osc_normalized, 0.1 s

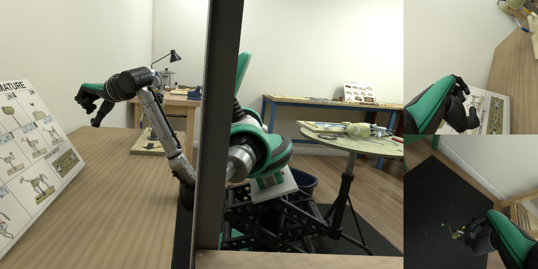R 226 -483 446, -22 -11 -97, 97 -3 -22, 4, tips 15 37 124, 25 56 125, 6 55 125, -10 43 56, -22 42 51. L 581 459 1022, 55 3 -83, -65 64 -41, 17, tips 17 -24 107, 17 -70 108, 6 -44 74, -10 -40 66, -22 -39 59. Base. Camera 177 1103 1190, 12 -96 -26, -99 -15 7

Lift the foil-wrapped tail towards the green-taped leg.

[0.017, -0.006, 0.006, 0.003, -0.005, -0.010, 1.00, 0.000, 0.000, 0.000, 0.000, 0.000, 0.000, 0.000, 0.000, 0.000, 0.000, 0.000, 0.000, 0.000, 0.000, 0.000, 0.000, 0.000, 0.000, 0.000, 0.000, 0.000, 0.63, 0.000, 0.000, 0.000, 0.000, 0.000, 0.000, 0.000, 0.000, 0.000, 0.000, 0.000, 0.000, 0.000, 0.000, 0.000, 0.000, 0.000, 0.000]
